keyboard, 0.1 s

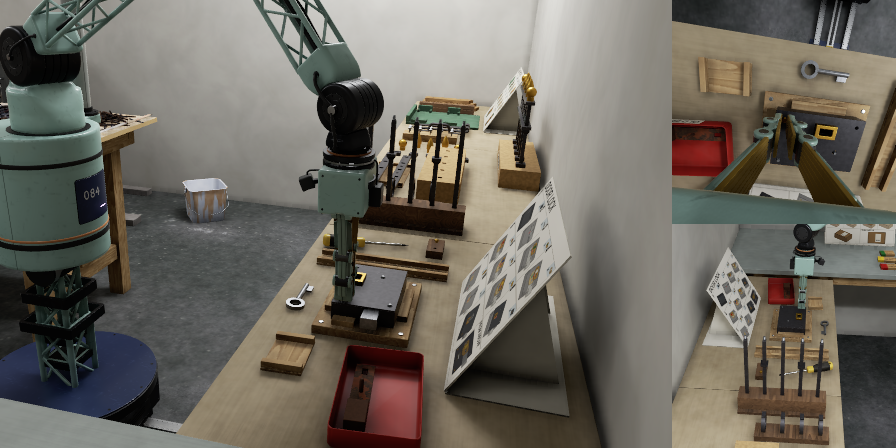R 38 520 1043, 2 100 2, 23 -2 97, 9. Base. Camera 1362, 1 35 93, 100 -4 0

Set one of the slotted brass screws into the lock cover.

> x9
